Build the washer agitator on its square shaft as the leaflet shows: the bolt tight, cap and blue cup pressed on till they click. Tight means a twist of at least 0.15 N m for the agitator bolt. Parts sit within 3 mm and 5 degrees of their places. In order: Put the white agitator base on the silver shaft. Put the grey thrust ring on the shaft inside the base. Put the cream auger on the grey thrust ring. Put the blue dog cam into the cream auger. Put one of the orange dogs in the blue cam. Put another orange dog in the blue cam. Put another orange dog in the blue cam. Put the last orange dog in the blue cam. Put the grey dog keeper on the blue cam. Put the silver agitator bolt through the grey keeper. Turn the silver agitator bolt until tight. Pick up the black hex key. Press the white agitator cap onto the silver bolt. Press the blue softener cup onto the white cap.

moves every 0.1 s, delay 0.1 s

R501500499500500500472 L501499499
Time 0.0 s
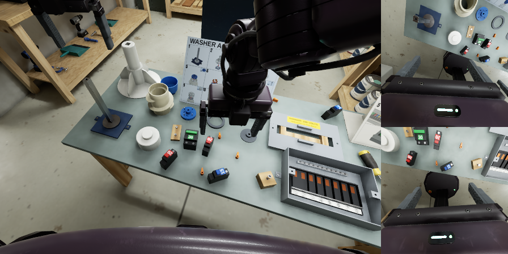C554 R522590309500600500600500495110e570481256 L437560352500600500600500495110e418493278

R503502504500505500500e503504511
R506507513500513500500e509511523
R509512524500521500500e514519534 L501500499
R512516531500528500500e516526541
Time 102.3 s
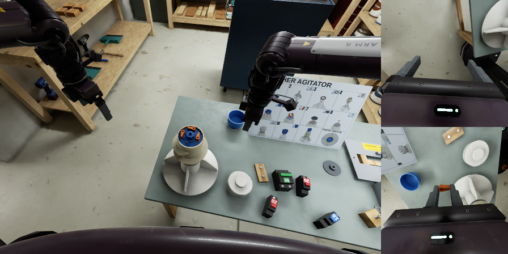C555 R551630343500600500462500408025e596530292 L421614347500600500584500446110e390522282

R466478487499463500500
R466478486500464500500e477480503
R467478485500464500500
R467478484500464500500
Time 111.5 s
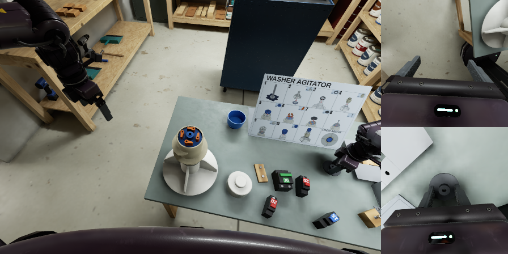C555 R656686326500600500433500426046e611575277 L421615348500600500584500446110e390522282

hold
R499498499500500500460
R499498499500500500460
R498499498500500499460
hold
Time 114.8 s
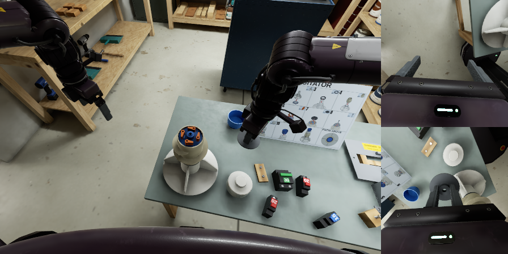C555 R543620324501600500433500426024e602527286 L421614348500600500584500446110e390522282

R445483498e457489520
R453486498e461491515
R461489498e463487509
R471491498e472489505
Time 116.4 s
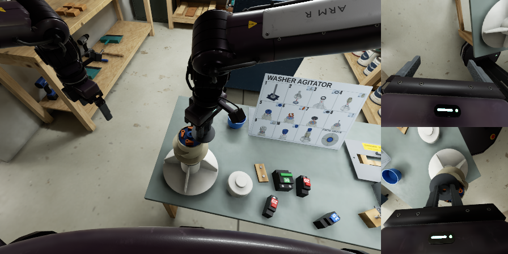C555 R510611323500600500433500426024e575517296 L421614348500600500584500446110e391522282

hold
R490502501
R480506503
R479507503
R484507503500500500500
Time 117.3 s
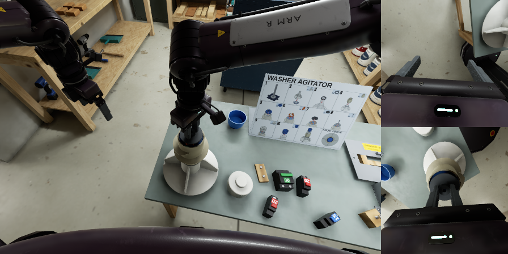C555 R501615325501600499433500426024e566520300 L421614347500600500584500446110e391522282

R501500499
hold
R501500499500500500517
hold
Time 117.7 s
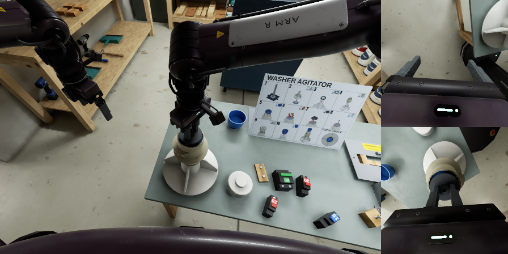C555 R500616325500600500432500426024e566520300 L421614348500600500584500446110e391522282

hold
hold
hold
hold
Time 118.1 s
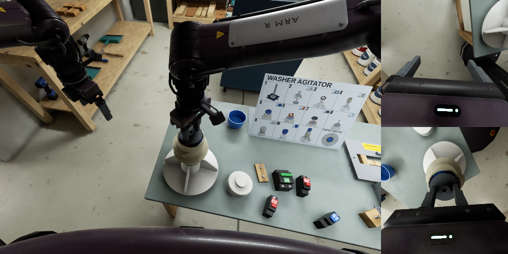C555 R500616325500600500432500426041e566520300 L421614348500600500584500446110e391522282

R501496499
R504482498
R510471497
R530482493
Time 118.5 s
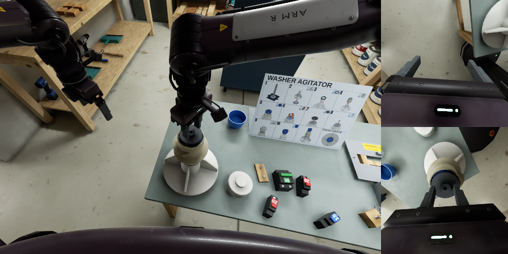C555 R501611325500600500432500426041e567518299 L421614347500600500584500446110e391522282

R551501489
R561511487501500500500e551503484
R562513487e548504480
R560515487e547508477
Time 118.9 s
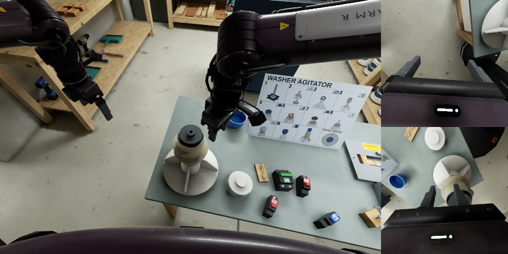C555 R523611321500600501433501426041e584517293 L421614348500600500584500446110e391522282

R559517486501500500500e546511473
R558518486
R557520485
R556524484
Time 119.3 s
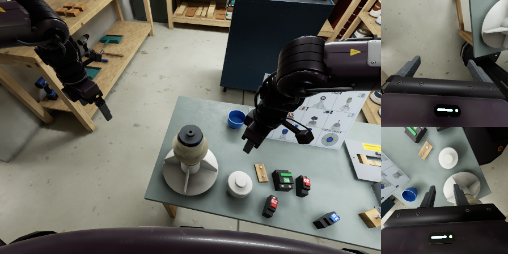C555 R549619315500600502433501426041e606522280 L421614348500600500584500446110e390522282

R555526484
R554528484e532532462
R552529483e529538459
R551531482e525540455
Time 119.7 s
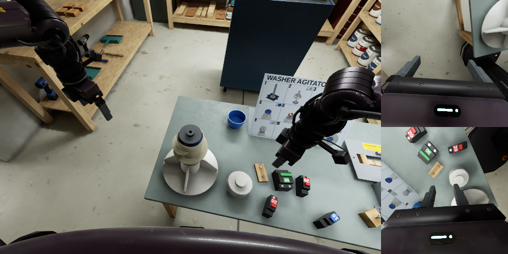C555 R570630310500600502433501426041e622534263 L421614348500600500584500446110e390522283

R550532482e518536456
R550533481e511527458
R550533482
R550531482
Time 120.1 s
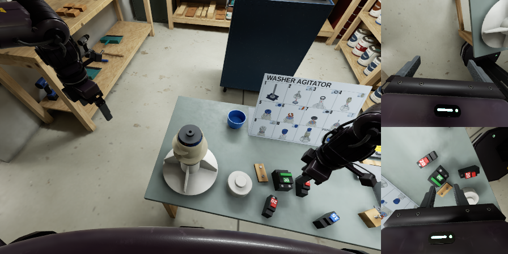C554 R595646301500600502433501426041e630549243 L421614348500600500584500446110e390522283

R552528481
R553524479
R554520479e500502479
R556514479e499499483
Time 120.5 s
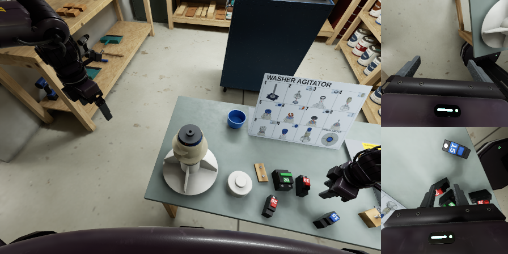C554 R619659292500600501433501426041e631555228 L421614348500600500584500446110e390522283

R558509479
R557502479499500500500
R557495479
R555492479
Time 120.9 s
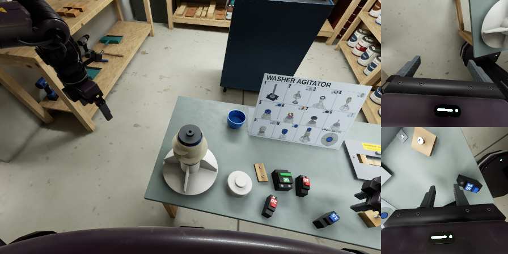C554 R645662283499600501433500426041e630554221 L421614348500600500584500446110e390522283

R550493480
R539502485499500499500
R527511490
R514516495
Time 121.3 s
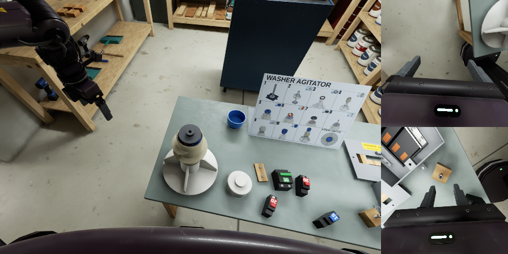C554 R665662276499600500433500426041e630554222 L421614348500600500584500446110e390522283

R504516498
R499509498
R498502499
hold
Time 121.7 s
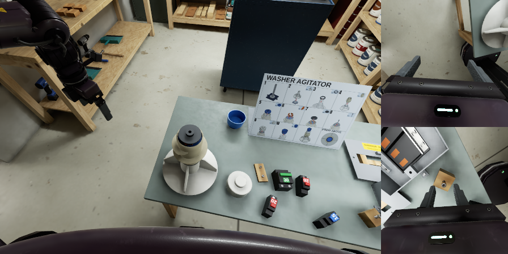C554 R667668275500600500433500426041e630554227 L421614348500600500584500446110e390522283

hold
hold
hold
hold
R497498500
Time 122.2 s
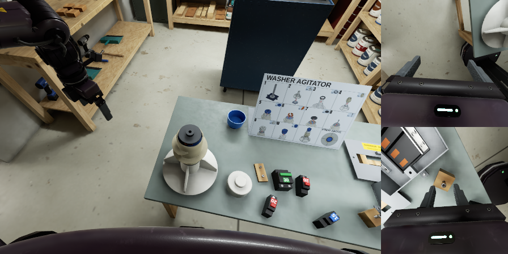C554 R667668275500600500433500426041e630554227 L421614348500600500584500446110e390522283

hold
hold
hold
R500503499500506500491
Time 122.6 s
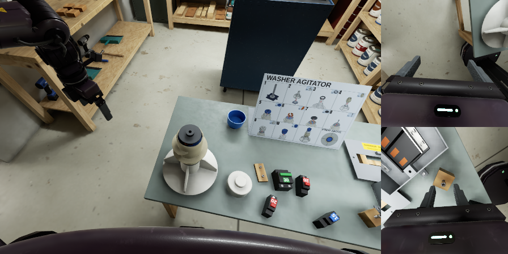C554 R667667275500600500433500426041e630554227 L421614348500600500584500446110e390522283

R500507500500511500500
R500509500500511500500
R500510500500509500500
R500509500501506500500
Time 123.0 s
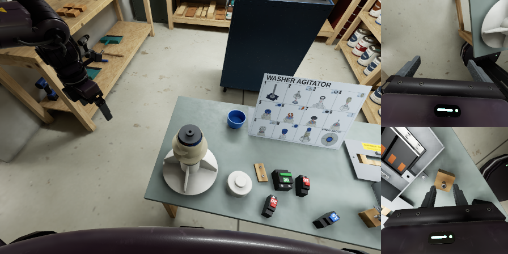C554 R667671276500600500424499435032e630554229 L421614348500600500584500446110e390522283

R499508500
R499504499
hold
R499499499
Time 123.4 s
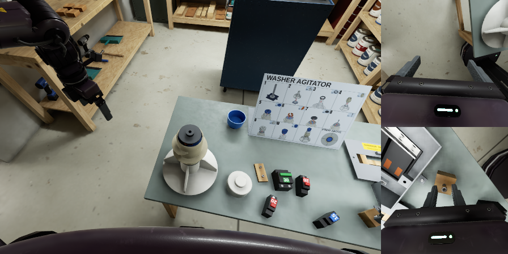C554 R667674276499600500421500439032e630555232 L421614348500600500584500446110e390522283

hold
R499499499500500499468
hold
R499498499500500500500
hold
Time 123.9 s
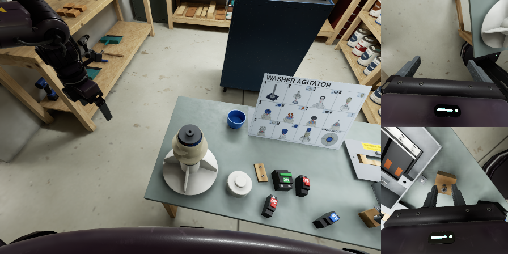C554 R667674276500600500421500439032e630555232 L421614348500600500584500446110e390522283

R500499500
hold
R499496499
R499482499
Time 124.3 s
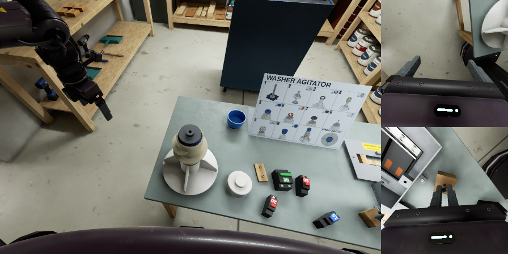C554 R667674276500600500421500439012e631555232 L421614348500600500584500446110e390522283

R496468500500499500500
R482467503499495501500
R467474508499491502500
R453486513499486502500
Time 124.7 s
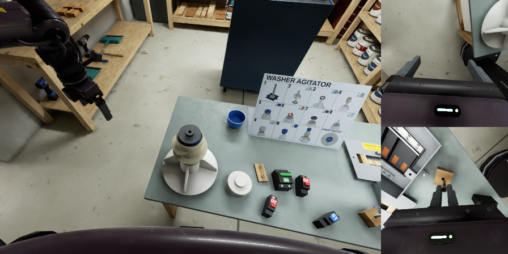C554 R664664277500600500423500437012e630553224 L421614348500600500584500446110e390522283

R443497516499483503500
R439500517499481503500
R439498517500481503500
R440494516500481503500
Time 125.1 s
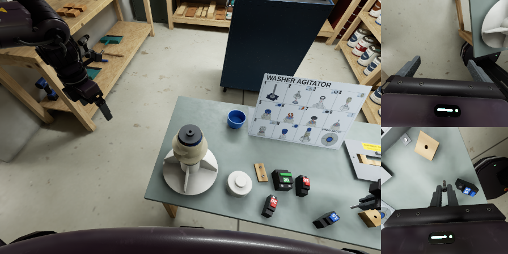C554 R641661284496600498441496419012e630553223 L421614348500600500584500446110e390522283

R440489515500481503500
R441484515500481503500
R442480515501482502500
R444477515501482502500
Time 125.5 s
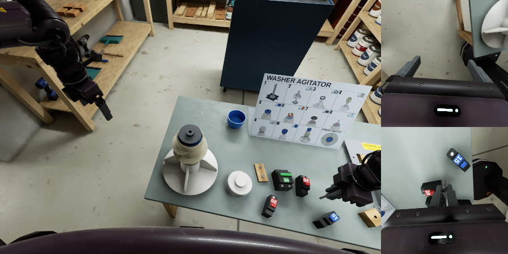C554 R615656291493600497467494406012e631553229 L421614348500600500584500446110e390522283

R445474514501481502500
R446472514501481502500
R447471513501481501500
R448469513501481501500e494494541
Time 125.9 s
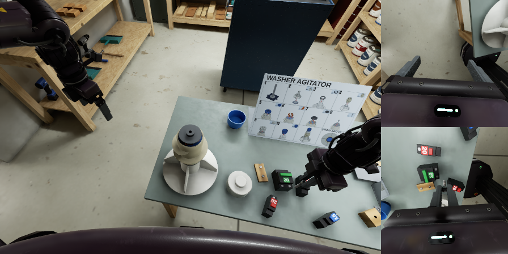C554 R590645298492600496496496400012e630553240 L421614348500600500584500446110e390522283

R448468513501482501500e490486545
R448468513502482501500e484477548
R448468513502481500500e478466550
R449467513501481500500e470456549
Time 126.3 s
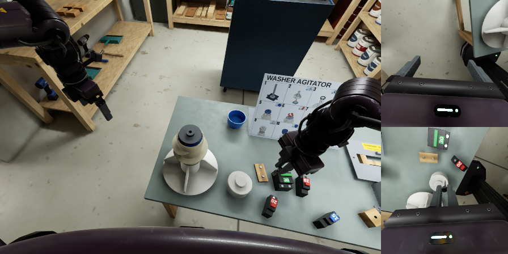C554 R567631304492600497524499403012e626547259 L421614348500600500584500446110e390522283

R450467513501481500500e464453543
R449468513502481500500e459455537
R449469513502481499500e456463533
R449470513502481499500e453469529
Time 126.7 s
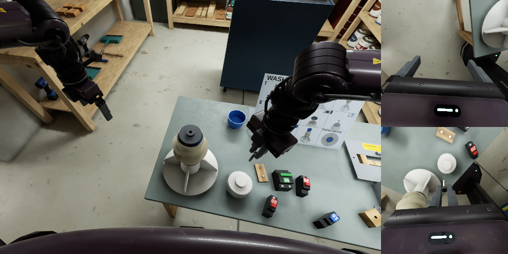C555 R545617310494600497552500414012e611527278 L421615348500600500584500446110e390522283

R448471514502482499500e449468523
R450474515502482499500e448472519
R453478514501483499500e451481516
R459484512501486499500
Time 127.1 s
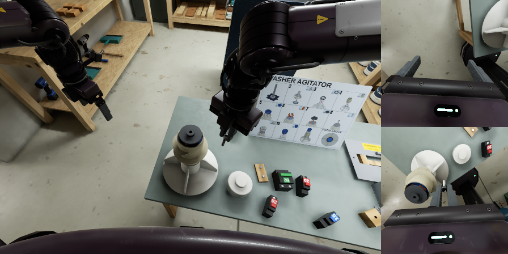C555 R522605317498600498574500433012e589513288 L421615348500600500584500446110e391522282

R467489510502488499500
R475493508501491499500
R483496506501494500500
R492499503501497500500
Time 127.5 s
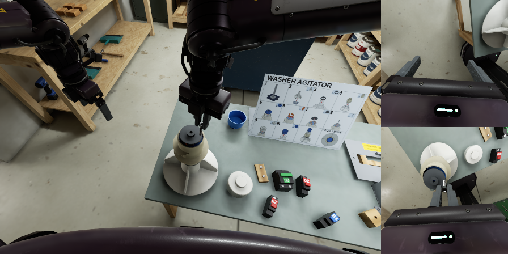C555 R506599322500600499585499448012e573509292 L421615348500600500584500446110e391522282

hold
hold
hold
hold
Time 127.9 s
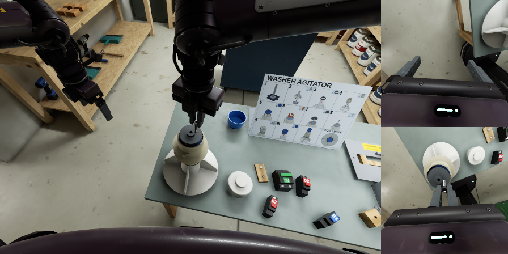C555 R504599323500600500587499450012e570509293 L421615348500600500584500446110e391522282

R502499498
R503499498
hold
hold
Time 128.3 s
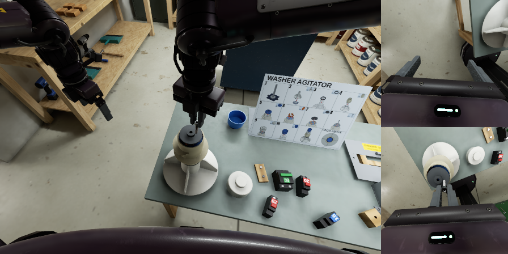C555 R504599323500600500587499450012e570509293 L421615348500600500584500446110e391522282

hold
R494503503
R488507506
R490509504
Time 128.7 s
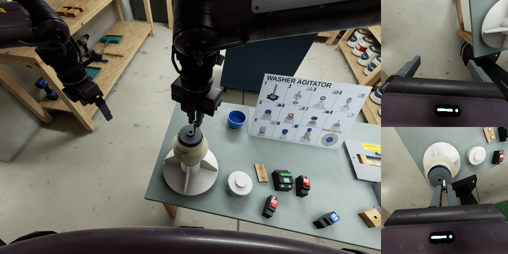C554 R502600324500600499587499450012e569509293 L421615348500600500584500446110e391522283

R496509502
R500509500
R501509498
R501510498
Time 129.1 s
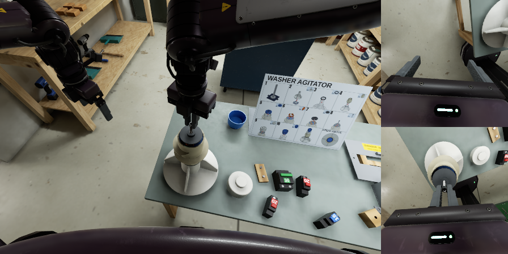C555 R501604325501600499587499450012e566512295 L421615347500600500584500446110e391522282

R501510499
R501510499
R501509499
R501509499
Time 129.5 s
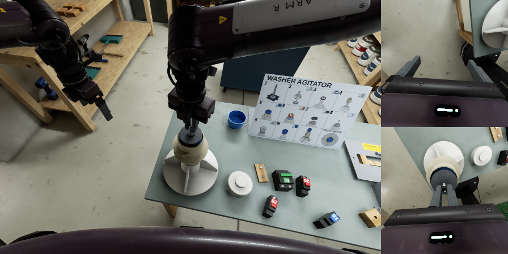C555 R500610325501600500587499450012e565514297 L421615348500600500584500446110e391522282

R501509498
R501505498
hold
hold
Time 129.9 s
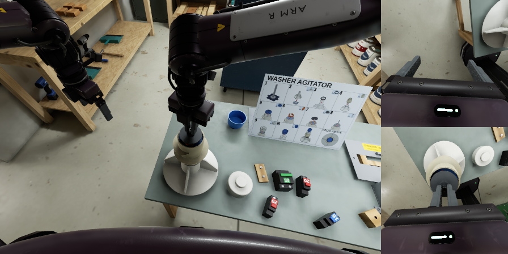C555 R500612326500600500587500450011e565516298 L421615347500600500584500446110e391522282

R502501498500524500500
R502501498500549500500
R502501498500558501500e504512505
R502501498500559500500e501505502
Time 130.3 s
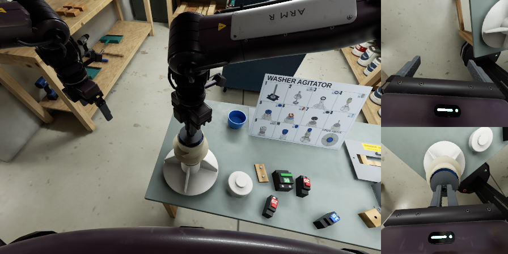C555 R500612326500600500554500416011e566518299 L421615347500600500584500446110e391522282

R502501497500558500500e499505502
R502501497500558500500e499502501
R502501497500559500500e498499500
R502501497500559500500e498501501
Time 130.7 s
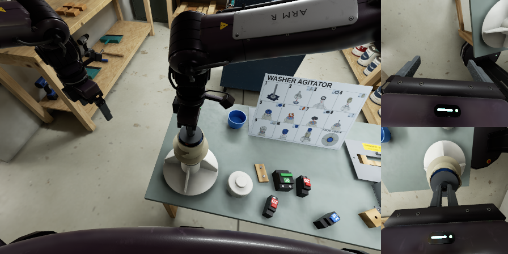C555 R500612326500600500468500405011e567519299 L421614347500600500584500446110e391522282

R502501497499558500500e498503502
R502501497499558500500e498503502
R502501497499559500500e497500500
R502501497499559500500e498502501
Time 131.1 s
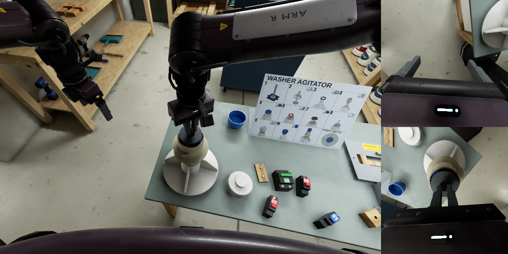C555 R500612326500600500406500465011e567520300 L421615347500600500584500446110e391522282

R502501497499559500500e498502501
R502501497499559500500e498503502
R502501497500558500500e497499500
R502501497499558500500
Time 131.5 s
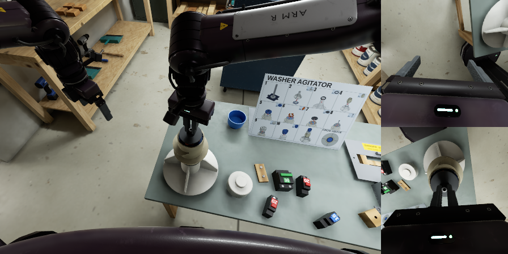C555 R500612326500600500414499552011e567520299 L421615347500600500584500446110e391522282

R502501497499559500500e497502501
R502501497499559500500
R502501497499558500500e497501501
R502501497499558500500e496499500
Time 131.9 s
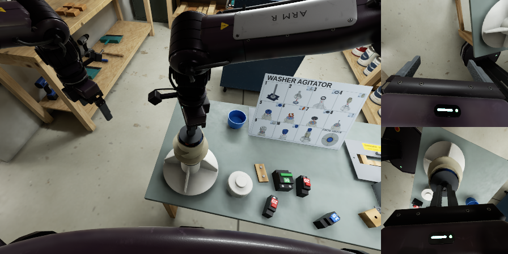C555 R500612326499600500487500599011e567520300 L421614347500600500584500446110e391522282

R502501497499559499500e496500501
R502501497499559500500e497503502
R502501497499558500500e498502501
R502501497499554500500
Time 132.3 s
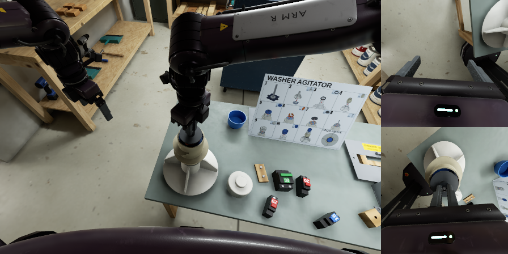C555 R500612326500600500569500572011e567520300 L421615347500600500584500446110e391522282

R502501497500534500500
R502501497500512500500
hold
hold
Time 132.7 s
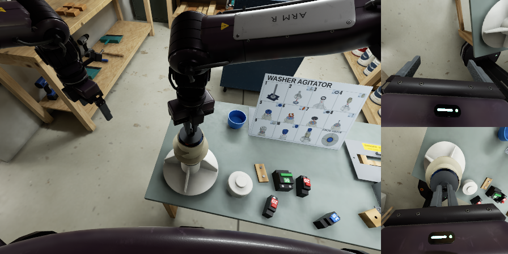C555 R500612326500600501592500539011e568521300 L421614347500600500584500446110e391522282

R501499499500500500500
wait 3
R501499498500500500510
R501499498500500500509
hold
hold
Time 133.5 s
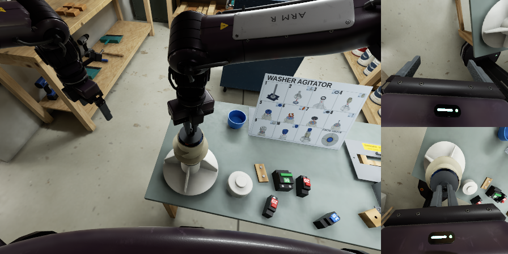C555 R500612326500600500592500539017e567521300 L421614347500600500584500446110e391522282

hold
hold
R501500499500491500500
R502501499499469500500
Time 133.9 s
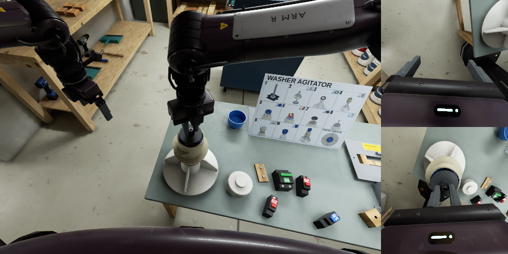C555 R500612326500600500591500541020e567521300 L421614348500600500584500446110e391522282

R502501498499452500500e494490496
R501500498500446500500
R501499498501445500500
R501499499500445500500e492486494
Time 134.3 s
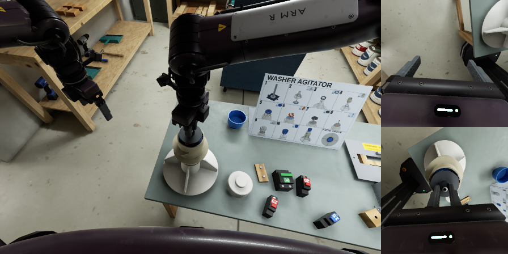C555 R500613325500600500542500591020e566517299 L421614347500600500584500446110e391522282

R501499499500444500500
R501499499500444501500
R501500499500445501500e491487492
R501500499500445500500
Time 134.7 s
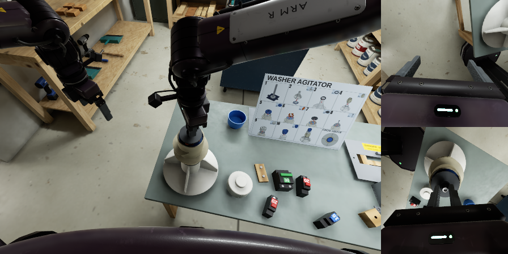C555 R500613325500600499459501591020e563512296 L421614348500600500584500446110e391522282

R501499499501445500500
R501499499500445501500e489488492
R501499499500444500500
R501499499500444500500
